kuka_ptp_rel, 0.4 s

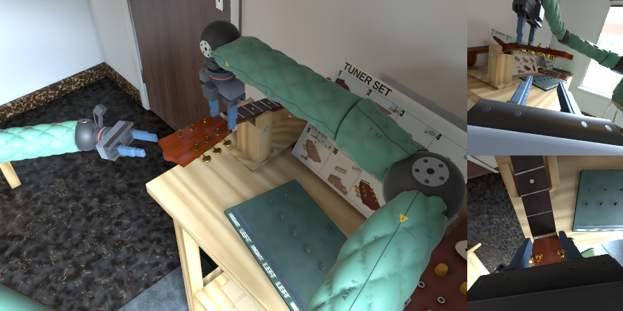R joints 105 16 -92 87 -76 92 -88, 789 108 1022, 0 0 -100, -36 -93 0, 54. L joints 74 72 -89 108 13 55 -114, 693 283 934, 6 -98 19, -100 -6 0, 50. Torso joints 517. Base. Camera 73 -295 1719, 62 33 -71, 46 -89 -1

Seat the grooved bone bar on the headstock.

R: PTP_REL {A1 0.87, A2 -0.08, A3 0.69, A4 -0.49, A5 0.76, A6 1.06, A7 -0.19}
L: PTP_REL {A1 -0.02, A2 0.03, A3 0.02, A4 -0.03, A5 -0.01, A6 0.06, A7 0.01}
